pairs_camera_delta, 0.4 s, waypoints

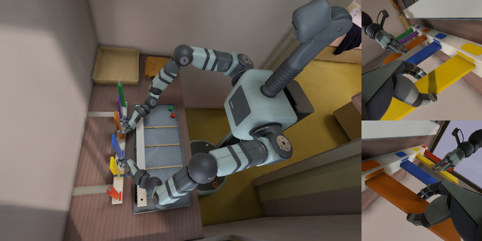R -311 28 856, -98 19 11, 11 87 -48, 39, tips 13 13 104, 20 65 105, 5 65 105, -9 36 47. L -288 220 758, -97 19 12, 11 86 -49, 39, tips 13 -12 105, 20 -64 105, 5 -64 105, -9 -36 47. Base. Camera 1727, 19 -50 -84

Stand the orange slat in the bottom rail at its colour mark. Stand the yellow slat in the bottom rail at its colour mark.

R: position x=-2 y=+4 z=+9 rotation rx=+0.0 ry=+0.0 rz=+0.0 grip=-15 thumb thumb_x=+2 thumb_y=+28 thumb_z=-7 index index_x=-1 index_y=-15 index_z=-3 middle middle_x=+0 middle_y=-14 middle_z=-4 ring ring_x=+0 ring_y=+0 ring_z=+0 | L: position x=-2 y=+5 z=+9 grip=-15 thumb thumb_x=+2 thumb_y=-28 thumb_z=-7 index index_x=-1 index_y=+14 index_z=-3 middle middle_x=-1 middle_y=+14 middle_z=-4 ring ring_x=+0 ring_y=+0 ring_z=+0 | base forward=+0 left=+0 turn_left=+0.0
